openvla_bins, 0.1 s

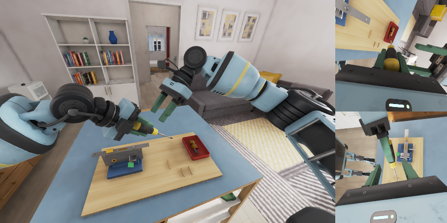R -32 7 386, -57 81 10, -49 -44 75, 58. L -73 60 387, 61 38 69, 59 -80 -8, 29. Base. Camera 509, 0 -86 -51

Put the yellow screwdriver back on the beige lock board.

121 138 129 128 128 128 134 128 128 128 128 128 128 0 128 128 128
